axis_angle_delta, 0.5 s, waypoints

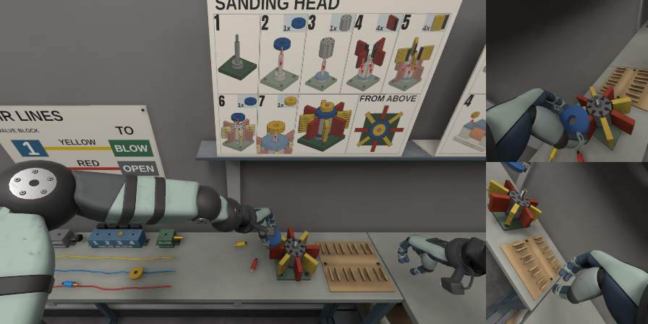R 416 -401 159, 0 0 -100, 98 17 0, 15, tips 13 25 105, 19 53 105, 6 53 105, -8 34 56. L 504 -79 154, -14 -39 -91, -94 35 0, 34, tips 13 -7 105, 12 -70 105, 5 -37 53, -8 -36 46. Base. Head 0 35. Camera 142 -2 653, 82 0 -57, 0 -100 0

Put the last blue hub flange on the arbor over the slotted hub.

right position: 0.0 0.0 0.0; rotation: -0.98 -0.04 0.20 0.1; gripper: 1.6; thumb: 0.0 0.0 0.0; index: 0.0 0.0 0.0; middle: 0.0 0.0 0.0; ring: 0.0 0.0 0.0
left position: 0.3 -7.2 -0.4; rotation: -0.12 -0.13 -0.98 2.3; gripper: 1.9; thumb: 0.1 -2.3 -0.3; index: 0.2 2.1 -0.3; middle: 0.0 0.0 0.1; ring: 0.0 0.0 0.0
base: 0.0 0.0 0.0
